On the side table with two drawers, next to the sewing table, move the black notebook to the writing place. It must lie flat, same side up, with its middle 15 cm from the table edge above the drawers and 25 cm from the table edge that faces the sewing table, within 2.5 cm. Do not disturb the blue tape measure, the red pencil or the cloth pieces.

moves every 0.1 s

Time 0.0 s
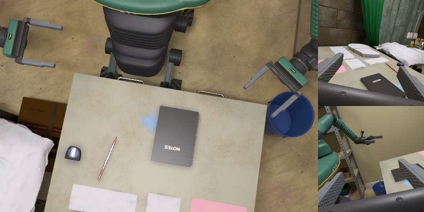C581 R418771342599507484484505401110e368703395 L574780300425507434434505575110e594714382

R500499501 L499498501
L496500500501501499500
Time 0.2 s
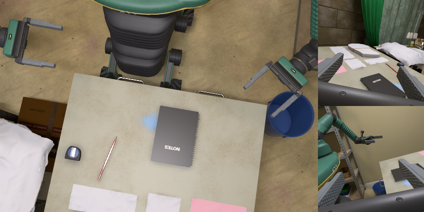C581 R418771342599507484484505401110e368703395 L573780299425507434435505575110e594714382

L490503498502502497500
L479507494503503493500
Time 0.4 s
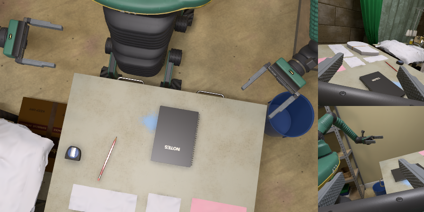C581 R418771342599507484484505401110e368703395 L571782299424511436436505577110e594713381

L467511490505505490500
L460515487507506487500
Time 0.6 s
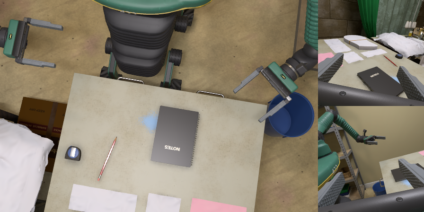C581 R418771342599507484484505401110e368703395 L563785296423519440440507580110e591710378

L457517487508507486497
L457518487508507486500
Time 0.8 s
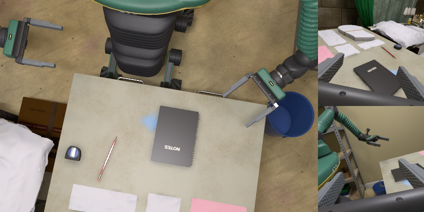C581 R418771342599507484484505401110e368703395 L554789293422530445445508583107e587707374

L458519487508507485500
L459520488508507485500
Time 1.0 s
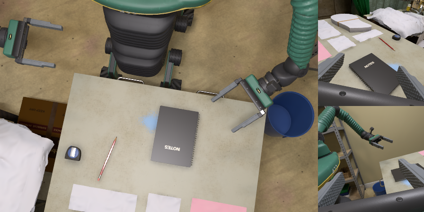C581 R418771342599507484484505401110e368703395 L545794290423542451450509586107e582703369

L459521488508507485500
L460523488508506486500
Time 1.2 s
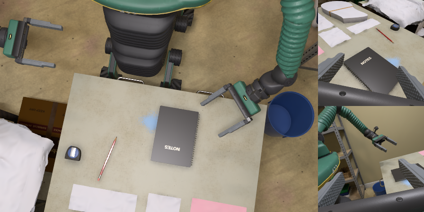C581 R418771342599507484484505401110e368703395 L536799287426552458456509589107e576701363

L461524488508506486500
L463526488508507485500
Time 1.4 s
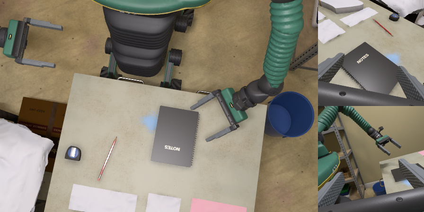C581 R418771342599507484484505401110e368703395 L528804284430562465461507592107e570700357

L465527489508507485500
L466530490508507485500
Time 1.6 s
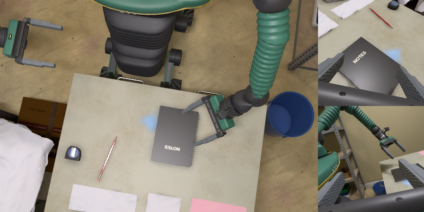C581 R418771342599507484484505401110e368703395 L521811282435571473467505594107e563701351

L468533490508506485500
L473533492507506486500
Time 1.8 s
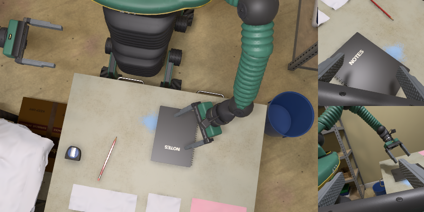C581 R418771342599507484484505401110e368703395 L514818279441579480472503596107e555703344

L479531494506506488500
L486525497504504490500
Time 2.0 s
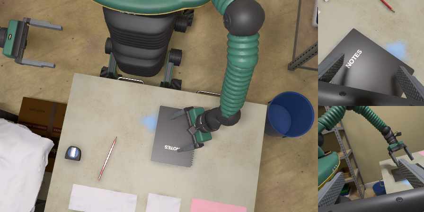C581 R418771342599507484484505401110e368703395 L510825278447584486476501597107e547707339

L492517499503502493500
L497508500501501496497
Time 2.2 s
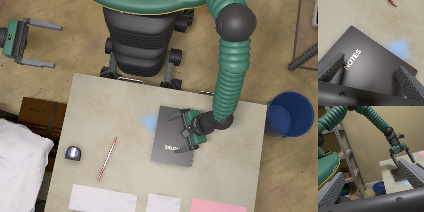C581 R418771342599507484484505401110e368703396 L508828278451586489477500597107e543709336

hold
L501499501500500500500
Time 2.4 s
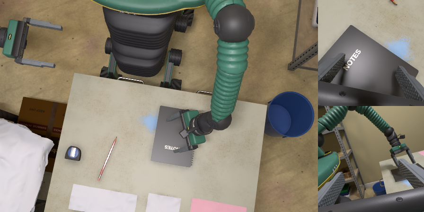C581 R418771342599507484484505401110e368703396 L508829278451587489478500597104e542709336

hold
hold
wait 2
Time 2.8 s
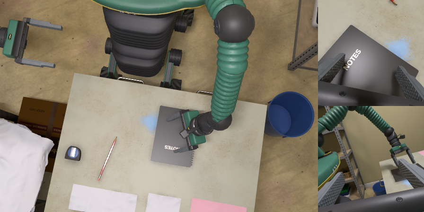C581 R418771342599507484484505401110e368703396 L508829278451587489478500597104e542709336

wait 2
L501498501
L501497502
hold
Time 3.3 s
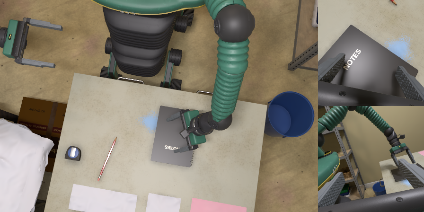C581 R418771342599507484484505401110e368703396 L508828278451587489478500597104e542709336

hold
L501499501
hold
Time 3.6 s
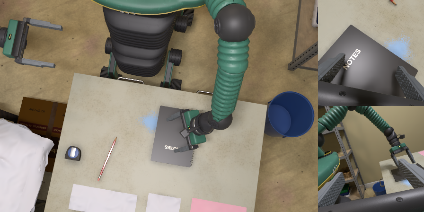C581 R418771342599507484484505401110e368703396 L508828278451587489478500597104e542709336

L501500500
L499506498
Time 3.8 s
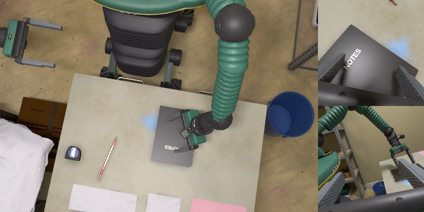C581 R418771342599507484484505401110e368703396 L508829278451587489478500597104e542709336

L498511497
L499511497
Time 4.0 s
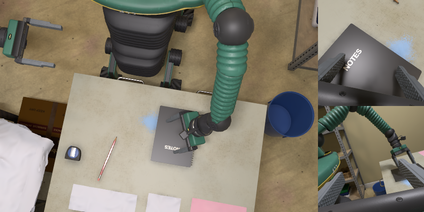C581 R418771342599507484484505401110e368703396 L508831277451587489478500597104e542711334

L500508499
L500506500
